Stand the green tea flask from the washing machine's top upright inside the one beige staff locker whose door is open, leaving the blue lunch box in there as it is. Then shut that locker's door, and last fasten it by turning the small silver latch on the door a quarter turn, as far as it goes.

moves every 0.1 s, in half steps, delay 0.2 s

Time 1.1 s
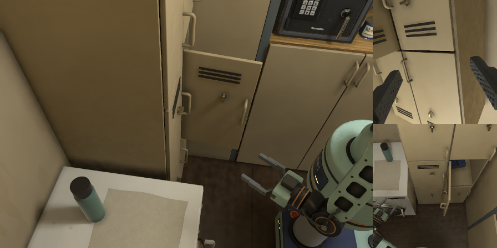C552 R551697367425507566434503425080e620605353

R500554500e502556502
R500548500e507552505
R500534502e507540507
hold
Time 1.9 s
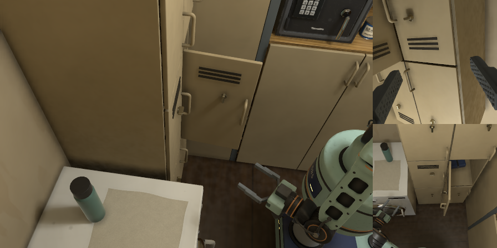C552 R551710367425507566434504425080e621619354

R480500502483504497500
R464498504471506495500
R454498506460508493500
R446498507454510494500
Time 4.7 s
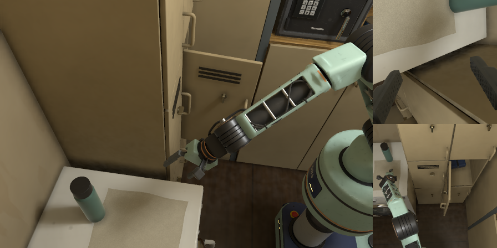C552 R496710369441580500420441513080e610614395

R433516490453524510500
R433516490453524510500
R435516489453524510500
R435516489455524510500
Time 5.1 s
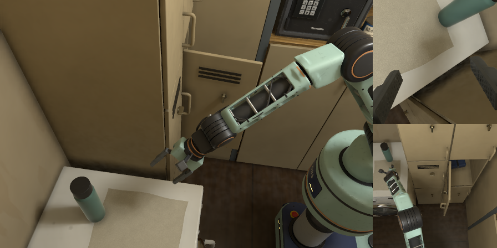C552 R486712368437576487425444537080e603620401

R435516491455526510500
R435518489455526510500
R435518487455526512500
R435520489455526512500
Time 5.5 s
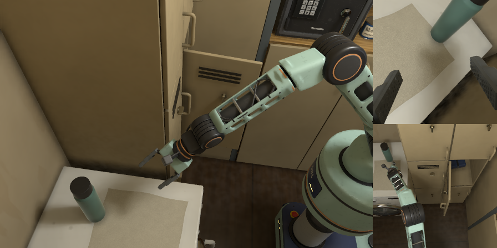C552 R476715366431569478434453559080e596627404

R435518489458528514500
R435518489458528514500
R435518489458528514500
R433518490458528514500
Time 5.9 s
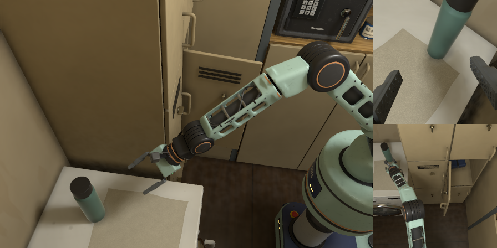C552 R465718364423559473447465577080e589634404

R433518490458528516500
R435518489458530516500
R437518491460528517500
R444514494466526516500
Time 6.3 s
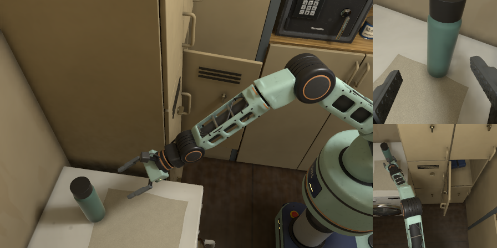C552 R455721363416547473461481590080e583642401

R454512494472520513500
R471508495483514509500
R486504499491508506500
hold
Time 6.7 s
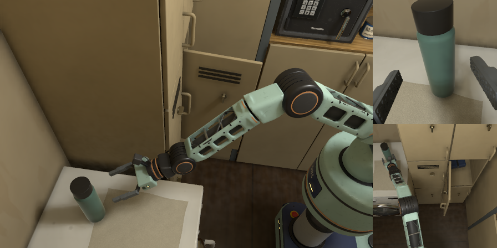C552 R446723361409535478475497597080e577651396

hold
hold
R477506496
R452514490
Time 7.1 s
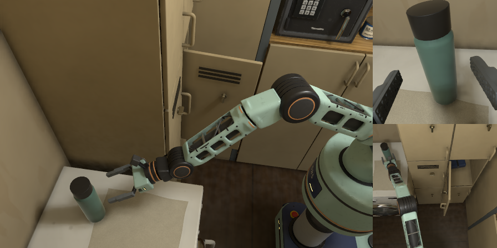C552 R444724361408532480478500598080e576653395

R422524483
R405530480500502500500
R411528481
R424524483
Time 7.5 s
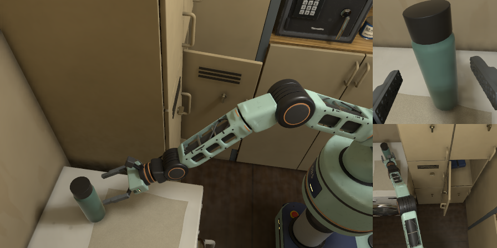C552 R438726360408532480478500598080e574659393

R441518486
R455512490
R464510492
R473508495
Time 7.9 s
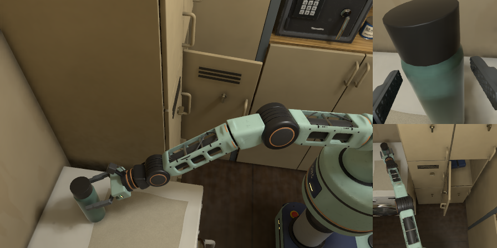C552 R426730357408533480479500598080e568678388

R479506496
R485504497
R491502497
R496500499
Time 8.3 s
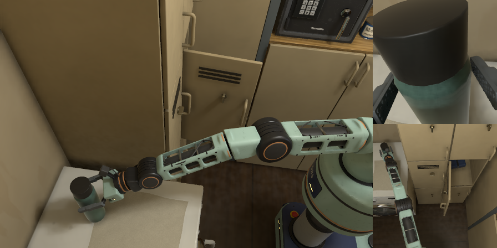C552 R420731356407532480479500598080e567690385

hold
R500500500500500500460
R500498500500500500460
R500498500500500500460
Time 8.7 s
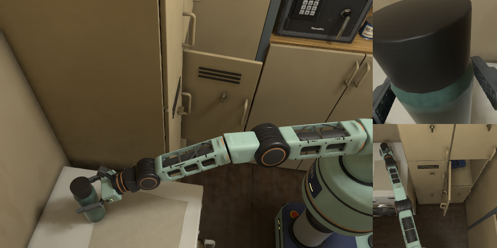C552 R419732356407532480479500598080e567695384

hold
hold
R502498500500500500460
R502496500500500500490
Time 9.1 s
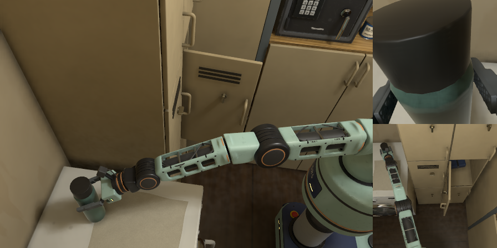C552 R419732356407532480479500598065e567695384

R502490500500500500490
R502480500500500500490
R500464500
R500452500
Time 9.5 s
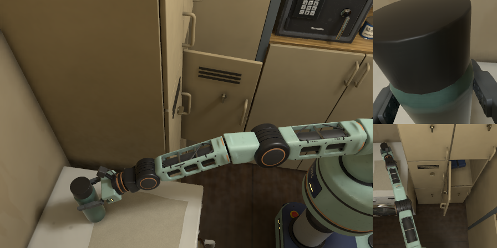C552 R419732356408533480479500598065e567695384

R502458502
R502472502
hold
hold
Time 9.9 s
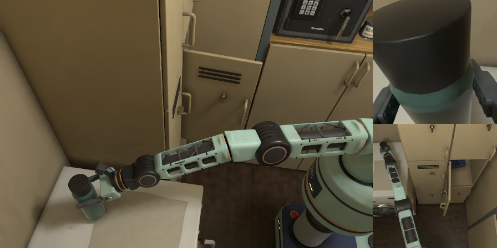C552 R419727356408533480479500598065e567691384

hold
hold
hold
R502492500
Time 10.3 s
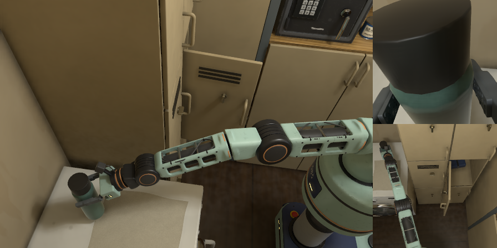C552 R419726356408533480479500598065e567690384

hold
hold
hold
hold
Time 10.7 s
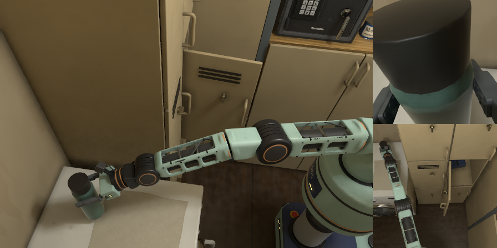C552 R419726356408533480479500598065e567690384

R511494502
R523494506
R547494512500498502500
R569494520500496500500
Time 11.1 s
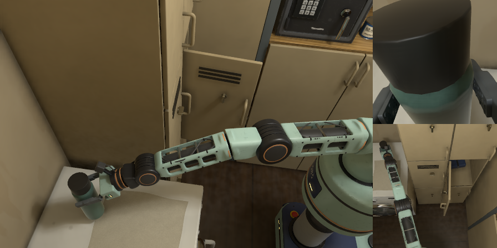C552 R419726356408533480479500598065e567689384

R592494528500492500500
R613490533500490500500
R633488539500488500500
R644486543500486500500
